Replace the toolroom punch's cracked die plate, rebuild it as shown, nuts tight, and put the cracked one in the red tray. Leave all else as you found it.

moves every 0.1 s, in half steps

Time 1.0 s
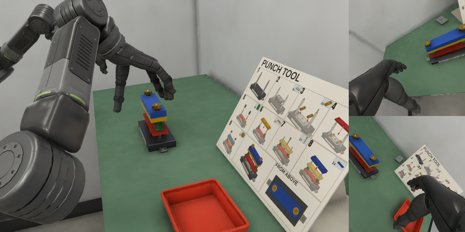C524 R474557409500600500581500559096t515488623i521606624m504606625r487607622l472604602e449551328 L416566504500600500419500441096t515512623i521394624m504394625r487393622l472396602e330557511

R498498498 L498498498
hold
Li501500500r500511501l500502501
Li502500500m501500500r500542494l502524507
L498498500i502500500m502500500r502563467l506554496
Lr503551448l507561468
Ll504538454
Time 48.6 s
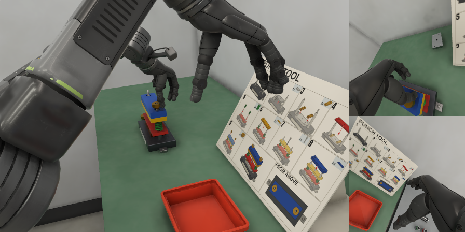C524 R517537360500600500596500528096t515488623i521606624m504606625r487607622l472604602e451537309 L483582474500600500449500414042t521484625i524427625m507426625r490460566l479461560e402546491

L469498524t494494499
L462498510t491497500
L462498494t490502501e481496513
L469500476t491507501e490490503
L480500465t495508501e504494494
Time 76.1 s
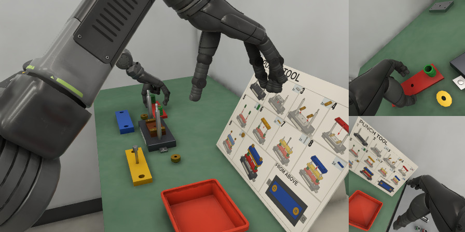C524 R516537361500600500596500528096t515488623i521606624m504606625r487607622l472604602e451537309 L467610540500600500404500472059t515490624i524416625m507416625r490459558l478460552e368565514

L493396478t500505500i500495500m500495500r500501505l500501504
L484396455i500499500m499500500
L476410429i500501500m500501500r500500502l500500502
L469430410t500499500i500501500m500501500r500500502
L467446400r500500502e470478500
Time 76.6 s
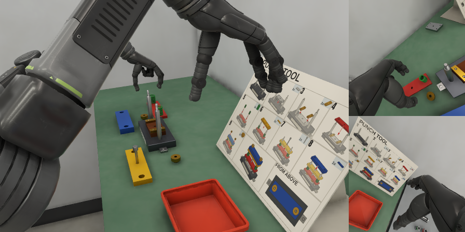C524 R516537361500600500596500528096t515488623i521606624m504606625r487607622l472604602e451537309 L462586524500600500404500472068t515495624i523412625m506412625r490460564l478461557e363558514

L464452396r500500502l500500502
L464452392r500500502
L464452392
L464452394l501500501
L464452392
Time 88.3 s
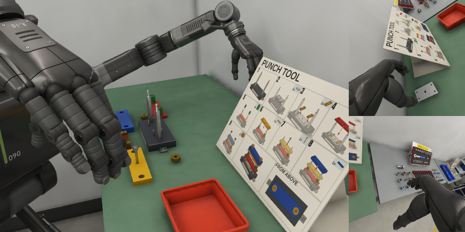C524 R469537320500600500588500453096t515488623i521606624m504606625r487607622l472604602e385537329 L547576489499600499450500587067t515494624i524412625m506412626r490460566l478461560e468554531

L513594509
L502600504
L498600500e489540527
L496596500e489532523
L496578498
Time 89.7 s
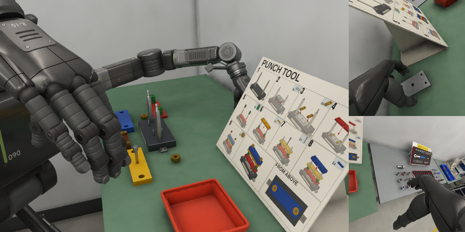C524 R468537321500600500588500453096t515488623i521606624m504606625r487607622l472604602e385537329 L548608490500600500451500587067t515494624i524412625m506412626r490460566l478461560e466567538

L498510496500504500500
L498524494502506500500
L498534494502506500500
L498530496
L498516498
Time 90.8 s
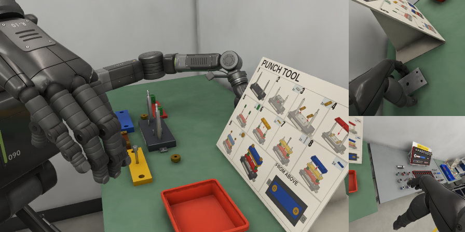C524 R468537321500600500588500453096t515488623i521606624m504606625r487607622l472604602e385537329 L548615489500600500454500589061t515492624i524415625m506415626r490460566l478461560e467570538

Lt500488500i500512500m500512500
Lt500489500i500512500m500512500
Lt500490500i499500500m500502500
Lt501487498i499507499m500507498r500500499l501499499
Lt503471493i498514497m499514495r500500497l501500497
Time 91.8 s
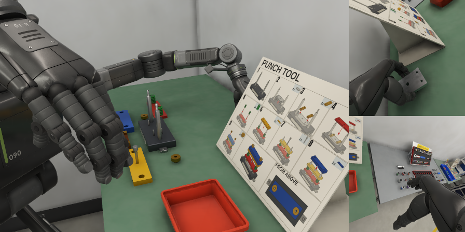C524 R469537321499600500588500453096t515488623i521606624m504606625r487607622l472604602e385537329 L547609490500600500454499589043t515482625i523424625m506424625r490460561l479461555e466568538

L453408523e472476534
L457428520t504457484i498523494m500522492r500499497l500499498
L471456514
L486480505
Lr499499499l500499499
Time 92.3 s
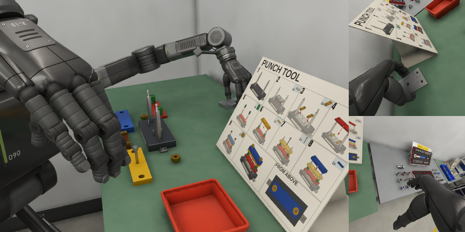C524 R469537321500600500588500453096t515488623i521606624m504606625r487607622l472604602e385537329 L539595494500600500454500589043t515483625i524425625m507425625r491459558l479460552e461565544

hold
hold
Lr500499499l500499499
hold
B500498503
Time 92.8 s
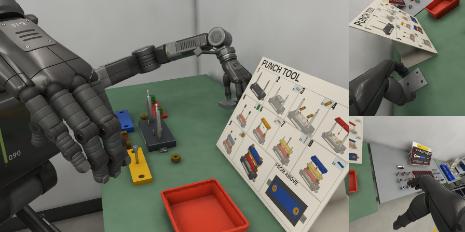C524 R468537321500600500588500453096t515488623i521606624m504606625r487607622l472604602e385537329 L539595494500600500454500589043t515483625i524425625m507425626r490458556l478458551e461565544

B500493510
B499486522
B499478534
B499471545
B500465553
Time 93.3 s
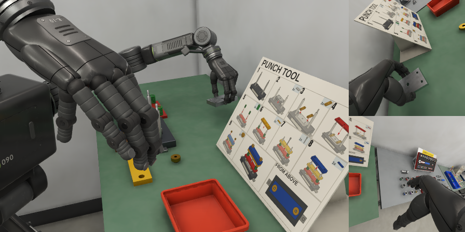C524 R476537324500600500592500462096t515488623i521606624m504606625r487607622l472604602e392537324 L530595503500600500446500584043t515483625i524425625m507425626r490458556l478458551e447565546

B500459562
B500455569
B500451574
B501450577
B501449578
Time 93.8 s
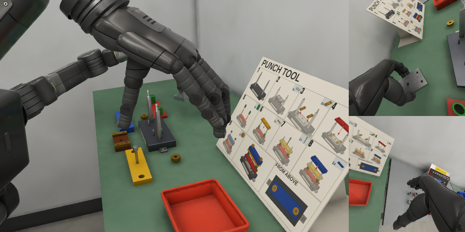C524 R496537336500600500599500490096t515488623i521606624m504606625r487607622l472604602e413537314 L496595523500600500424500565043t515483625i524425625m507425626r490458556l478458551e409565542

B501448580
B501450576
B501453572
B500457566
B500461560
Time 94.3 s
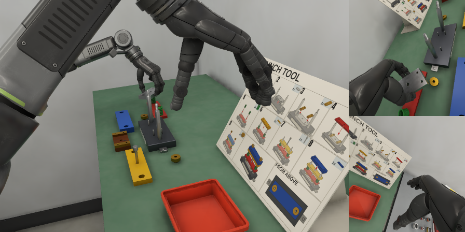C524 R510537352500600500599500515096t515488623i521606624m504606625r487607622l472604602e438537309 L464595533500600500410500544043t515483625i524425625m507425626r490458556l478458551e371565527

B500467551
B499473542
B499480531
B500487519
B500495508
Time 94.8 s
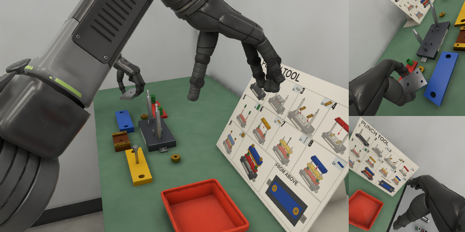C524 R516537362500600500596500529096t515488623i521606624m504606625r487607622l472604602e451537310 L444595535500600500405500530043t515483625i524425625m507425626r490458556l478458551e353565516

hold
hold
hold
hold
hold
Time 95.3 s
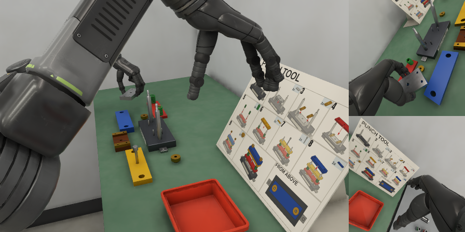C524 R516537362500600500596500529096t515488623i521606624m504606625r487607622l472604602e451537309 L444595535500600500405500530043t515483625i524425625m507425626r490458556l478458551e353565516

L500492496
hold
hold
hold
hold
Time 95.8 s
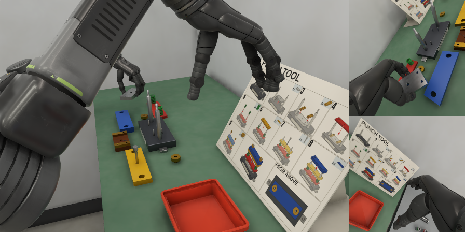C524 R516537362500600500596500529096t515488623i521606624m504606625r487607622l472604602e451537309 L444595535500600500405500531043t515483625i524425625m507425626r490458556l478458551e353565516

L499496474500494500500
L499498450500486500500
L500500422500478500500
L501502404500474500500
L500506392500470500500
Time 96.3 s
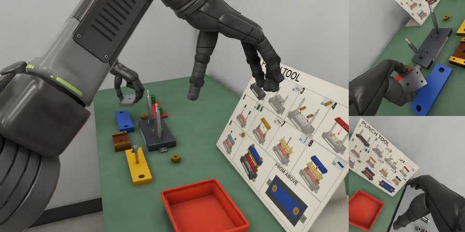C524 R516537362500600500596500529096t515488623i521606624m504606625r487607622l472604602e451537309 L445597519500600500401500515043t515483625i524425625m507425626r490458556l478458551e347567516

L502506390500470500500
L502506390500468500500
L502504390500470500500e514488497
L502504390500470500500e524482499
L502504394498470500500e540476496
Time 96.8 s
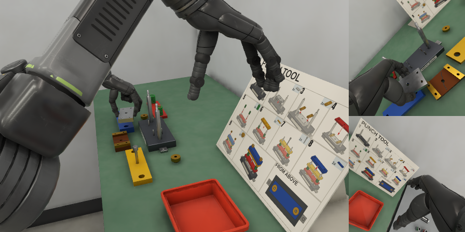C524 R516537362500600500596500529096t515488623i521606624m504606625r487607622l472604602e451537309 L446600491500600501401500487043t515483625i524425625m507425626r490458556l478458551e348565516

L509506405498472500500e554472493
L522502427500476500500
L546498462500484500500
L566498491
L579496514
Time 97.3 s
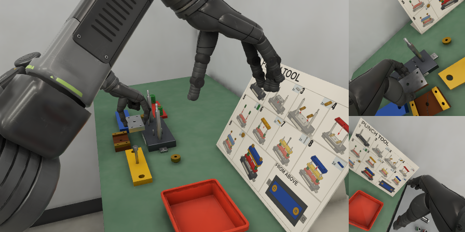C524 R516537362500600500596500529096t515488623i521606624m504606625r487607622l472604602e451537310 L457602479500600500404500473043t515483625i524425625m507425626r490458556l478458551e364559513

L579494520
L567492518
L549492511
L524494507e520494493
Le508492496
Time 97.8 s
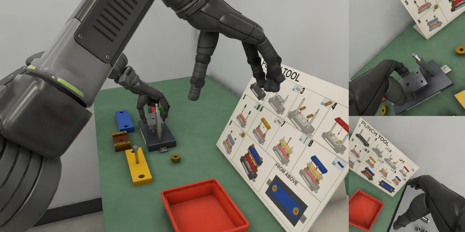C524 R516537362500600500596500529096t515488623i521606624m504606625r487607622l472604602e451537309 L470602483499600500404499473043t515483625i524425625m507425626r490458556l478458551e375558510

hold
hold
L498494498500498500500
hold
hold
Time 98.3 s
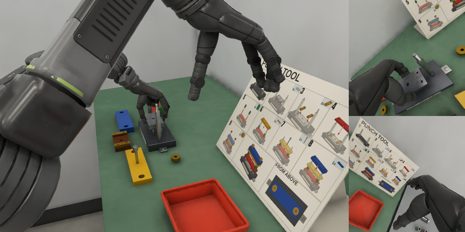C524 R516537362500600500596500529096t515488623i521606624m504606625r487607622l472604602e451537309 L470601483500600500404500472043t515483625i524425625m507425626r490458556l478458551e375558510

L502500498
L504506498
L504510498
L500508500
L498510500
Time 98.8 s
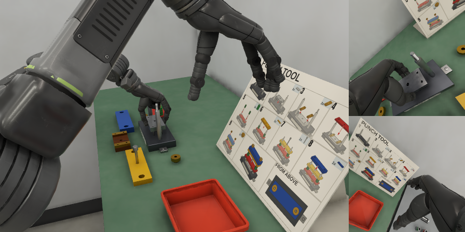C524 R516537362500600500596500529096t515488623i521606624m504606625r487607622l472604602e451537309 L471604483500600500404500472043t515483625i524425625m507425626r490458556l478458551e375558510

L498518498
L498518498
L498516498
hold
hold
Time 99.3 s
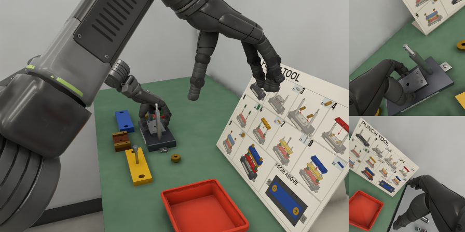C524 R516537362500600500596500529096t515488623i521606624m504606625r487607622l472604602e451537309 L471609483500600500404500472043t515483625i524425625m507425626r490458556l478458551e375561510

L498496498
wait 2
L498498498t501477495i499511498m499511497
L498496498t500501500i500501500m500501500
Li500499500m500499500
Lt500501500i500498500m500499500
Lt500501500i500498500m500498500
L498494498t500501500i500497500m500498500
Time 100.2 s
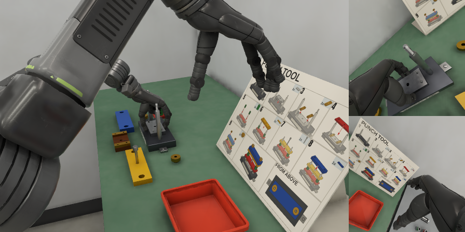C524 R516537362500600500596500529096t515488623i521606624m504606625r487607622l472604602e451537309 L471609483500600500404500472049t515486625i524422626m506422626r490458556l478458551e375561510

L498474498t500507500i500493500m500492500r500501504l500502502
L494456498t500508500i500490500m500490500l501503503
L472456491t500506500i500494500m500493500r500503504l500502505
Re500502502 L445470483t500502500r500501505e464488510
L417486476l500500503e445496515
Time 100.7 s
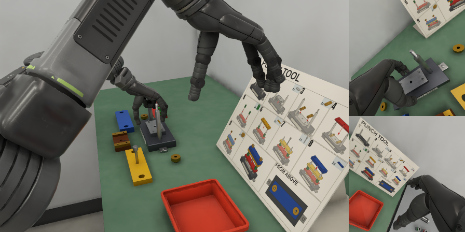C524 R516537362500600500596500529096t515488623i521606624m504606625r487607622l472604602e451537309 L466601481500600500404500472065t515494625i524413626m507413626r490461561l478461556e371558511

L400494471t500499500r500499503
L409496475500498502500r500500502l501500502
L435498481r500500502
L467498490500500502500l500500502
L490500495
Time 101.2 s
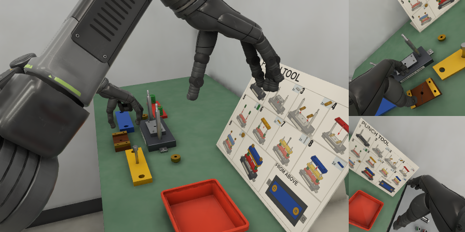C524 R516537362500600500596500529096t515488623i521606624m504606625r487607622l472604602e451537310 L447601476500600500404500472065t514493625i524413626m507413626r490460566l479461559e359560514

Ll500500501
L498498498
hold
hold
Lm500501499
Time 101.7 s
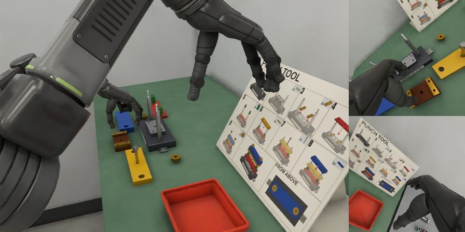C524 R516537362500600500596500529096t515488623i521606624m504606625r487607622l472604602e451537310 L447601476499600500404499472065t514493625i524413626m507413626r490460566l478461559e359560514

Lt501502500i499497500m499506498
Lt500508500i496491500m498522489
Lt500514499i493485499m499535472
Lt500516498i493485498m500535460
Lt500512498i495490498m503520462
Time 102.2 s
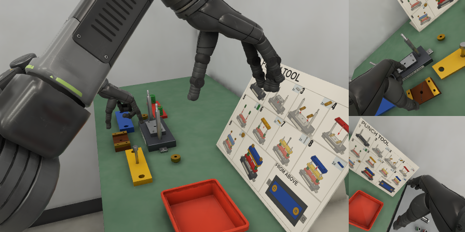C524 R516537362500600500596500529096t515488623i521606624m504606625r487607622l472604602e451537310 L447601476499600500404499472068t515508624i517396624m506453591r490460566l478461559e359560514

hold
Lm500501491
Lm500500497
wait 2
L497502486496500498500t501492502i500503501
L494510470490500497500t501486502i500508502
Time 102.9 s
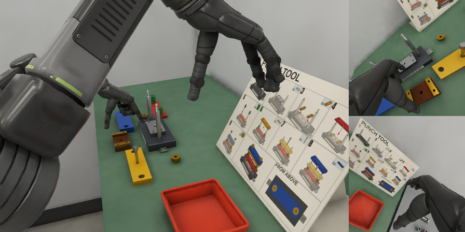C524 R516537362500600500596500529096t515488623i521606624m504606625r487607622l472604602e451537310 L447601475500600499404499472070t515511623i515395624m506456574r490460566l478461559e359560514

L490516454484500495500t500484501i500511501
L489520448480500493500t500488500i500512501
L492518454482500493500t500497500i500510500
L492512466486500495500t500498500i500505500
L495504480t500498500i499500500
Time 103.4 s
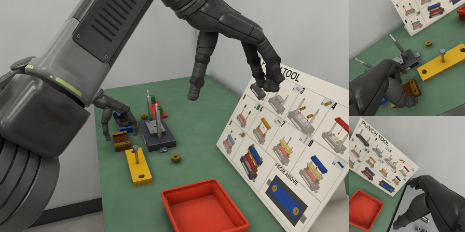C524 R516537362500600500596500529096t515488623i521606624m504606625r487607622l472604602e451537310 L445606464505599485404500472047t515495625i515411626m506456574r490460566l478461559e358563515

L498500492t500490500i500505501m500500499r500500499l500500499
Lt500499500i500502500m500501500r500500501l501500500
Lt500492500i501511500m500500499r500500499l500500499
Lt500504500i500499499m500500501r500500501l500500501
hold
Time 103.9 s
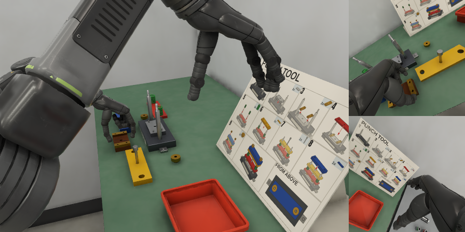C524 R516537362500600500596500529096t515488623i521606624m504606625r487607622l472604602e451537310 L445606463505599484404500472036t515488625i515418626m506456574r490460566l478461559e358563515

hold
L498498500
hold
hold
hold
L498510500
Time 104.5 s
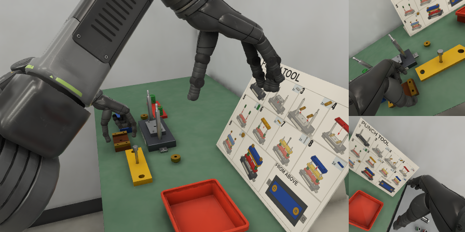C524 R516537362500600500596500529096t515488623i521606624m504606625r487607622l472604602e451537310 L445606463505599484404500472043t515493625i515413625m506456575r490460566l478461560e358564515

L498522500e498502502
L498528500e496504502
L498524500
L498514498
L498504498
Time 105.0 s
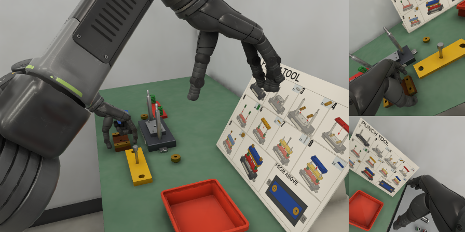C524 R516537362500600500596500529096t515488623i521606624m504606625r487607622l472604602e451537310 L445612463505599484404500472043t515493625i515413625m506456575r490460566l478461560e358565515

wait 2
Lt500495500i500506500
Lt500490500i500512500
Lt500489500i500513500
Lt500490500i500512500
Lt500502500i500501500m500500499
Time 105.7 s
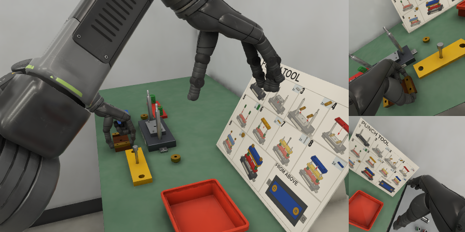C524 R516537362500600500596500529096t515488623i521606624m504606625r487607622l472604602e451537310 L445612464505599484404500472030t515485625i515423625m506456575r490460566l478461560e358565515

Lt500497499i500505499r500500499l501500499
Lt500491498i501510498m500500497r500500497l501500497
Lt501486498i502513498m500500497
L498486498m500500497r500500497l501500497
L500464500t501485498i502515498m500500497r500500497l501500497
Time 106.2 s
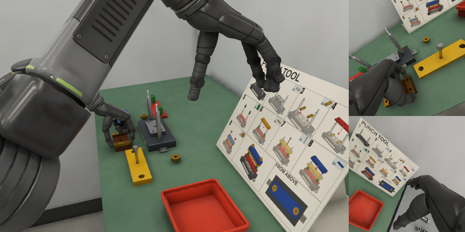C524 R516537362500600500596500529096t515488623i521606624m504606625r487607622l472604602e451537310 L445611463505599484404500472029t515485624i516425625m506456571r490460563l479461556e358565515

L508450506m500500497r500500497
L521452515m500500497r500500497l500500498
L543468522i501514497m500500497r500500497l500500498
L572482528e541484488
L588492529m500500497r500499498l500499498e559482485
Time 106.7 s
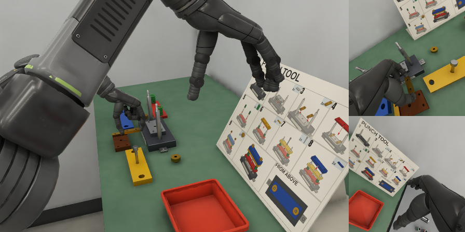C524 R516537362500600500596500529096t515488623i521606624m504606625r487607622l472604602e451537310 L457603469504599483404500472029t515485624i516426625m506456567r491460559l479461553e363561514

L592494527
L577498522t502484498m500500497r499499498
L563496517
L539496512m500499498r499499499l500499499
L516498505
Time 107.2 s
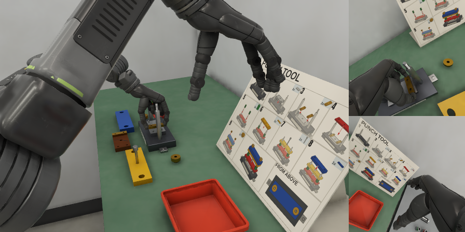C524 R516537362500600500596500529096t515488623i521606624m504606625r487607622l472604602e451537309 L473602474504599484404499472029t516485624i515425625m506456563r490459557l479459552e376559510

hold
L498496498500500498500t501485498r500498499l500499499
hold
L498498498
L500506500
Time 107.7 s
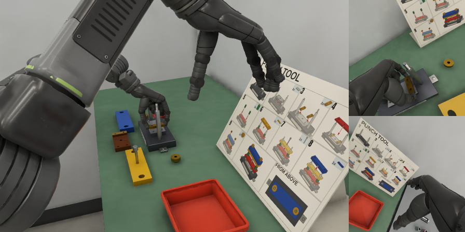C524 R516537362500600500596500529096t515488623i521606624m504606625r487607622l472604602e451537309 L473603474505598483404500472030t516485624i515425625m506455562r490457556l478458550e376560510

L502512502502500500500
L500516502
L500516500
L498512498
hold
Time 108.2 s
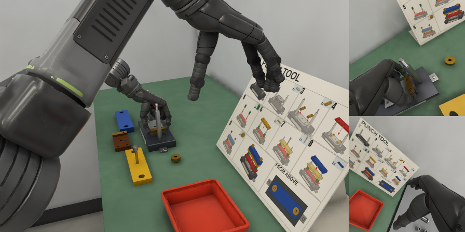C524 R516537362500600500596500529096t515488623i521606624m504606625r487607622l472604602e451537310 L474606474505599484404500472030t516485624i515425625m506455562r490457556l478458550e376561510

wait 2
Lt500492499i500507499
Lt500499500i500501500
Lt500501500i500499500
Lt500502500i500499500
Lt500502500i500498500
Lt500503500i500498500
Lt500507500i500491500m500501504r500501504l500501503
Li500491500m500501506
Lm500500507r500502507l501502506
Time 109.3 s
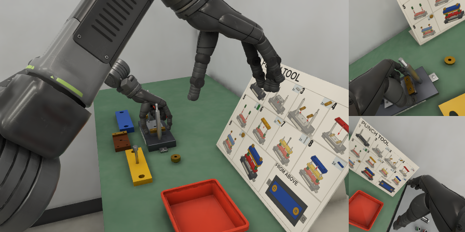C524 R516537362500600500596500529096t515488623i521606624m504606625r487607622l472604602e451537310 L474607474505599484404500472041t516493624i515416625m506456566r490458559l478459553e376561510

Li500497500m500500506l500501503
Lm500500506r500499503l501502503
Lt499500500r500500502l501501503
L498486500r500500502
L498464498r500501502
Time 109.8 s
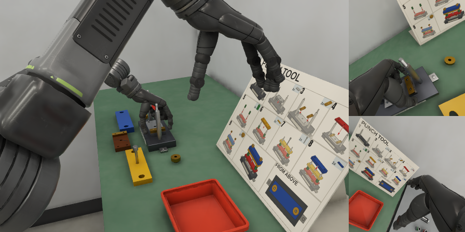C524 R516537362500600500596500529096t515488623i521606624m504606625r487607622l472604602e451537310 L474606474505599484404500472045t515494624i515413625m506456574r490459565l479461558e376561510

L488454495l500500501e494478498
L467460490
L441474483
L415488474
L406496473502500502500
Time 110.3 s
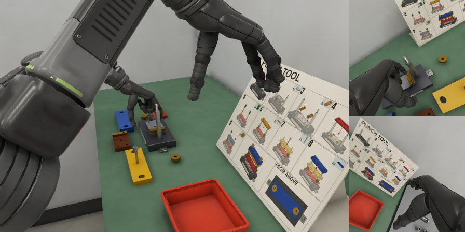C524 R516537362500600500596500529096t515488623i521606624m504606625r487607622l472604602e451537309 L463598471505599484404501472044t515494624i515413625m506456574r490460566l479461559e368559512

L413500479506500502500
L435502489514500505500
L456506502522500509500e494490498
L475510511531500510500e512480493
L483512515535502510500
